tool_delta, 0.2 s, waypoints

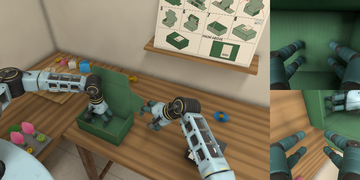R 38 614 533, -50 73 47, -53 -68 50, 36, tips 18 -26 131, 19 26 132, -19 25 131, -19 -26 131. L -183 732 622, 0 100 0, -89 0 46, 48, tips 19 33 130, 19 -31 130, -19 -31 130, -19 33 130. Base. Camera 1509, -2 66 75, 100 3 0

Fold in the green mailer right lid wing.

R480519520501501500499t500500500i500500500m500501500r500500500 L501500512500500501510t500503501i500494501m500495501r500503500 B500500500
